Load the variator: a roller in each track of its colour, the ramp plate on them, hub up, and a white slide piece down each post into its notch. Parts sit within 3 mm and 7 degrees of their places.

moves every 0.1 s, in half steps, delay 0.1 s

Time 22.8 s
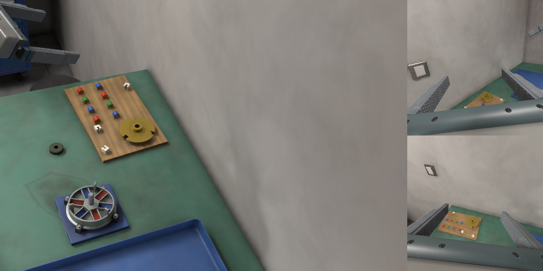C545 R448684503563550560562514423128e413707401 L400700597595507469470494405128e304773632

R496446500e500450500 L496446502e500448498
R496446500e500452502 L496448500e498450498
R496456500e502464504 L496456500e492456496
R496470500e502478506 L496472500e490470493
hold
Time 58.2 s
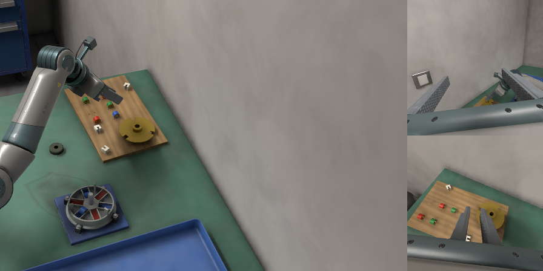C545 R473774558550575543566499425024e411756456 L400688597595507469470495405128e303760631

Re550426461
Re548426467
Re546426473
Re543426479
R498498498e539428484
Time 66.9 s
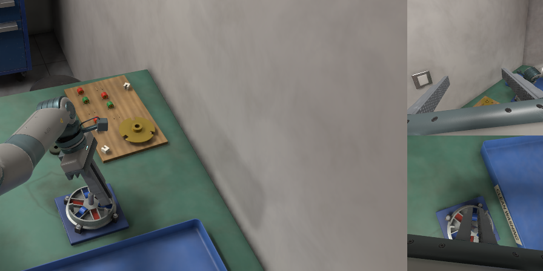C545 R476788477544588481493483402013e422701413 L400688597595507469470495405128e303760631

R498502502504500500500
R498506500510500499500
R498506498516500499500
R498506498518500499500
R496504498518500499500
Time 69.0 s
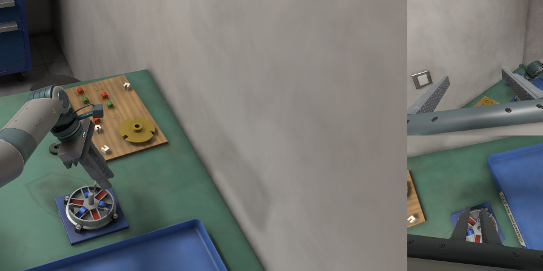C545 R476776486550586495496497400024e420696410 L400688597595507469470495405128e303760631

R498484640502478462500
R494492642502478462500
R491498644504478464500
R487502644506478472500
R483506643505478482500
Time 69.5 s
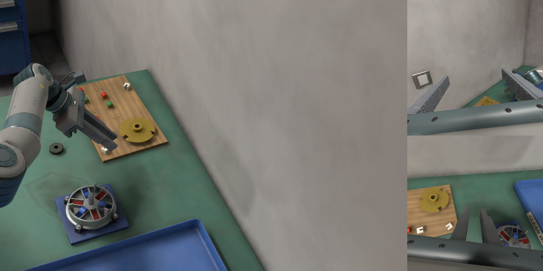C545 R476773516570571506511497401024e429710428 L400688597595507469470495405128e303760631

R482508641505478490500
R478508641502478496500
R474510641502478498500
R472510641502476498500
R468514640502476498500e508528601
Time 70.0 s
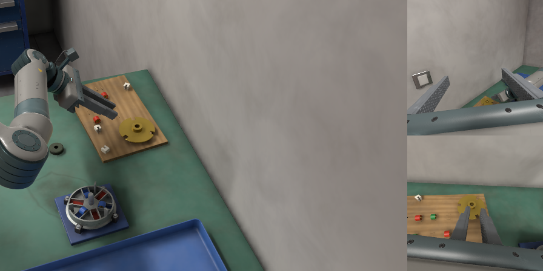C545 R472775547574565520527498404024e433722450 L400688597595507469470495405128e303760631

R466520636502476498500e504526600
R464526630502478498500e498528598
R467534618502480498500e493530588
R472540597502484498500
R478544569
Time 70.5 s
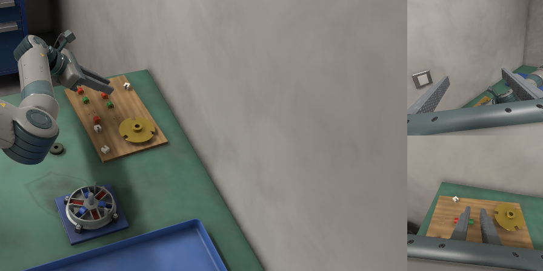C545 R466781577570563533543499410024e434728472 L400688597595507469470494405128e303760631

R486540541502494500500
R491532517
R496518506
hold
hold
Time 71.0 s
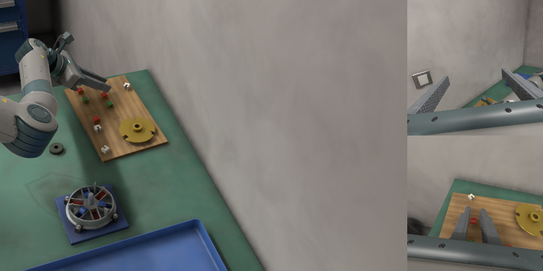C545 R463789587569563536547500412024e432733479 L400688597595507469470494405128e303760631

hold
R498506498
R496512498
R496522498
R496524500
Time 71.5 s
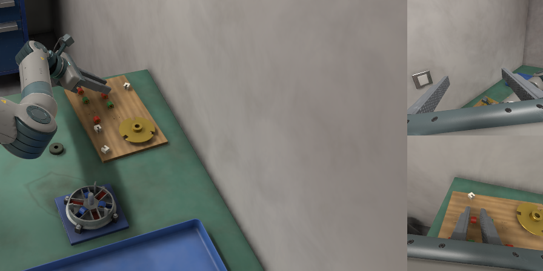C545 R463791587568563537547500412024e431734479 L400688597595507469470494405128e303760631

R498522498
R498514498
hold
R498500500
hold
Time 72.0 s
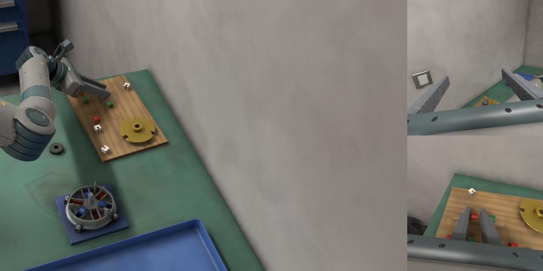C545 R463795586568563537547500412024e430736479 L400688597595507469470494405128e303760631

R498498500500500500485
hold
hold
hold
hold
R498498500500500500495
R498498500500500500504
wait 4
R498484500
R498470498
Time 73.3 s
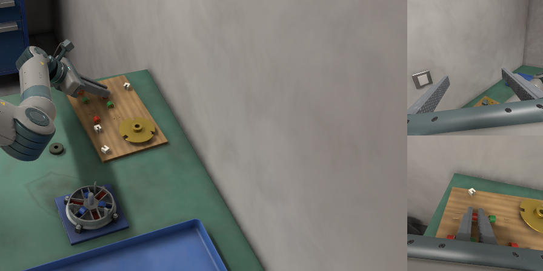C545 R463795587568563537547500412013e430736480 L400688597595507469470494405128e303760631

R501444490500502498500
R501428476500504498500
R505420446498508500500
R509424414494514500500
R513438387494518500500
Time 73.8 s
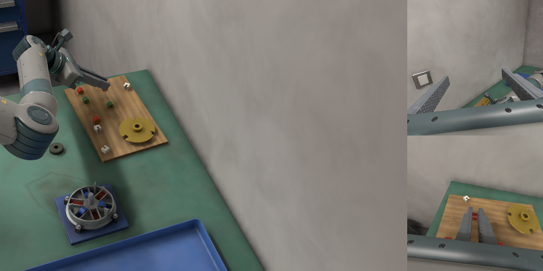C545 R463782581570563534545499411013e433731476 L400688597595507469470494405128e303760631

R512452370492522500500
R512466360492522502500
R510474358492522502500
R507482356492522502500
R503486356492524500500
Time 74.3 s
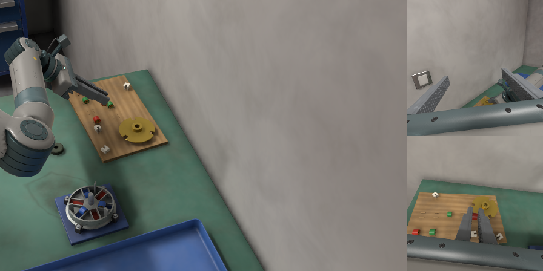C545 R466773552573565520531495405013e435723458 L400688597595507469470494405128e303760631

R498488358492524500500
R494488357492522500500
R492488357492522500500
R488490357492522498500
R484494357492524498500
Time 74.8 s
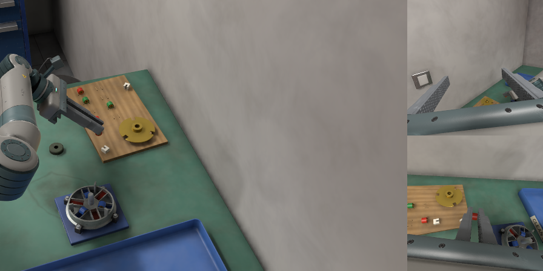C545 R466771520575566504514489402013e431716437 L400688597595507469470495405128e303760631

R480498359492522500500
R476506360492522500500
R476516364494522500500
R477532378494520500500
R480546401496516500500
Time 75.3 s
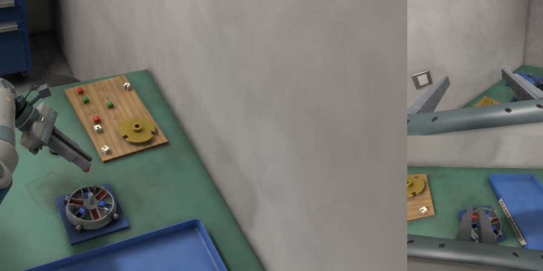C545 R462773490575565488498485401013e423708418 L400688597595507469470495405128e303760631

R486558435
R492558465498504500500
R495546488e501514510
R496530498
hold
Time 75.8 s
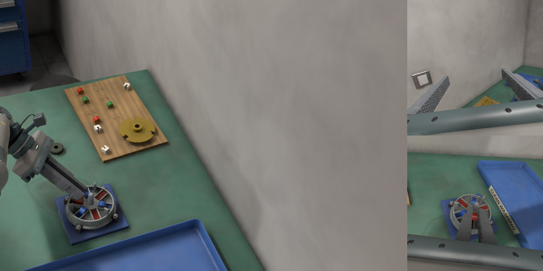C545 R460784478575564483492483402013e419707412 L400688597595507469470494405128e303760631

hold
hold
R496500500
R496504500
R498506502
R498506502
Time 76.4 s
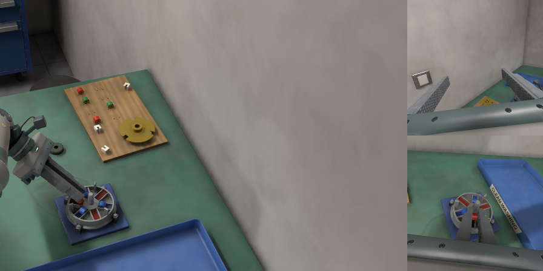C545 R460786478574564483493483402013e420708413 L400688597595507469470495405128e303760631

R498504504
R496504504
R496504504502500500500
R498504502504500500500
R498504500510500499500
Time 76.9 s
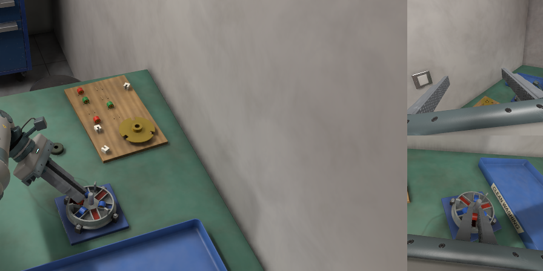C545 R460788479574565483492483402013e420709414 L400688597595507469470495405128e303760631

R496504498514500499500
R496506498518500499500
R496504498518500499500
R498502498514500499500
hold
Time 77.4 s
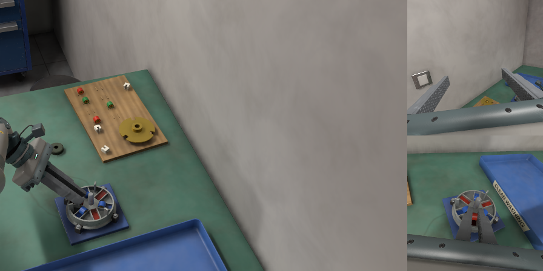C545 R460789478575566490492493401013e418707410 L400688597595507469470495405128e303760631

hold
hold
R498498500500500500510
R498498500500500500503
R496496498
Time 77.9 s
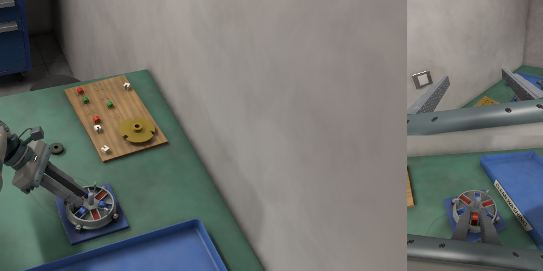C545 R460789478575566492493497400023e417705409 L400688597595507469470494405128e303760631

R498486498
R498470502
R498446506
R497430516500498498508
R499428544500494498500
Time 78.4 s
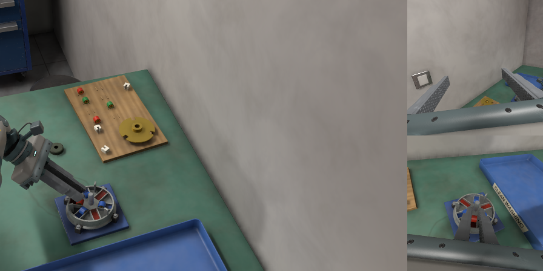C545 R460784479575566492492497400017e417703408 L400688597595507469470495405128e303760631

R499438576500490500500
R497454610500486500500
R498470630500482500500
R496484642502480500500
R493492644502478500500e542556601
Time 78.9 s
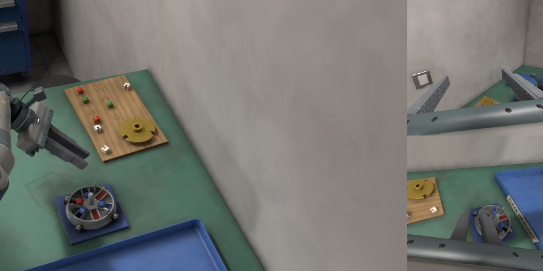C545 R460773499575566499502497400024e422707416 L400688597595507469470494405128e303760631

R489498644502478500500e540552605
R487502646502478500500e536548608
R483506645502478500500
R480506643502478500500
R476508643502476498500
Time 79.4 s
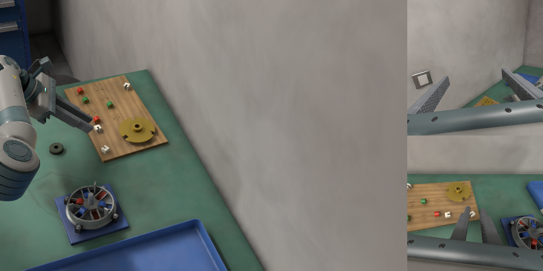C545 R458774531574566512518498402024e431719439 L400688597595507469470495405128e303760631

R472508641502476498500
R468510640502478498500
R464514640502478498500
R462518640504478498500
R460522636504478498500
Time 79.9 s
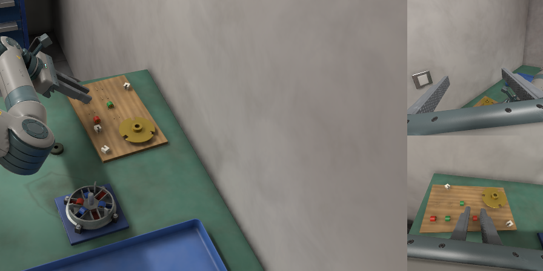C545 R452777562571565525535498406024e433728463 L400688597595507469470495405128e303760631

R460530626502478498500
R463536610502482498500
R471544582502486498500
R481544555
R488538529
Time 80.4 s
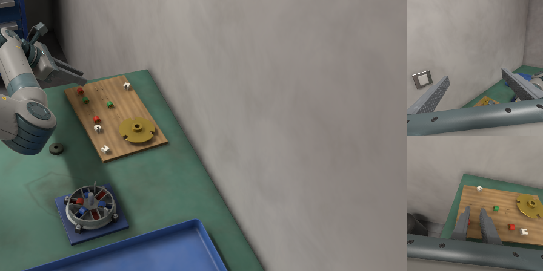C545 R445785587568564535547499412024e430735483 L400688597595507469470494405128e303760631

R493526512
hold
hold
hold
hold
hold
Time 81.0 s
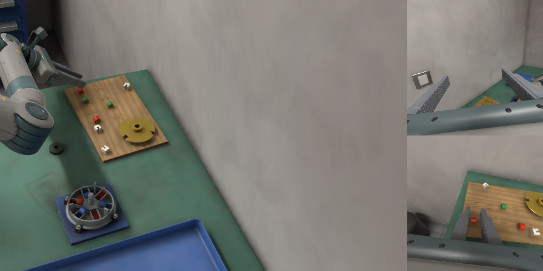C545 R444789589568564536547500412024e428738486 L400688597595507469470494405128e303760631

R498504498500502500500
R498510498500504502500
R498520498500506502500
R500524498
R498524498500504500500
R498516500
